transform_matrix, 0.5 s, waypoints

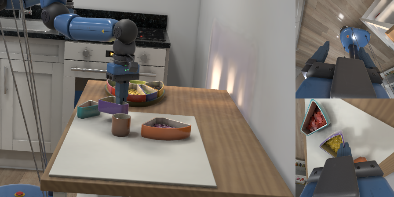R 254 -571 73, 0 0 -100, 99 13 0, 3. L 300 234 156, 0 0 -100, 0 -100 0, 94. Base. Camera -347 -1961 505, 43 86 -27, 90 -43 8
right matrix: -0.129 0.992 0.001 0.254 0.992 0.129 0.002 -0.571 0.002 0.002 -1.000 0.073; gripper: 0.003
left matrix: 1.000 0.000 -0.001 0.300 0.000 -1.000 0.001 0.234 -0.001 -0.001 -1.000 0.156; gripper: 0.094
base: 0.000 0.000 0.000

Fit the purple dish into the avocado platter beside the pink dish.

right matrix: -0.128 0.992 -0.002 0.254 0.992 0.128 -0.001 -0.571 -0.001 -0.002 -1.000 0.093; gripper: 0.000
left matrix: 1.000 0.000 -0.001 0.300 0.000 -1.000 0.001 0.235 -0.001 -0.001 -1.000 0.155
